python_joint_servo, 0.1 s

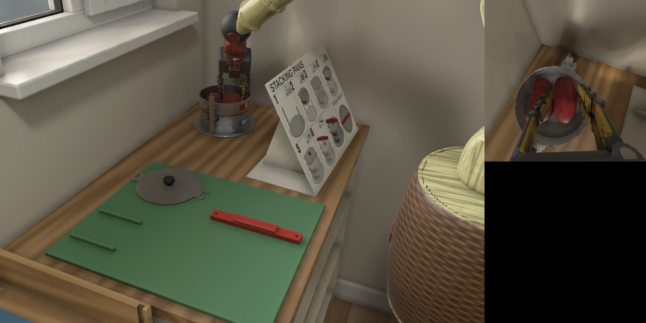R joints 10 28 47 53 139 -36 78, 786 -246 109, 28 -44 -85, -85 -52 -1, 57. Torso joints 224. Base. Camera 119 877 626, 42 -75 -51, -87 -50 2
arm.servo_j([0.182, 0.487, 0.817, 0.931, 2.432, -0.626, 1.369])
arm.gripper.move(0.057)
torso.move(0.224)
base.move(0.000, 0.000, 0.000)

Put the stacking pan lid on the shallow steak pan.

arm.servo_j([0.182, 0.481, 0.812, 0.936, 2.438, -0.631, 1.362])
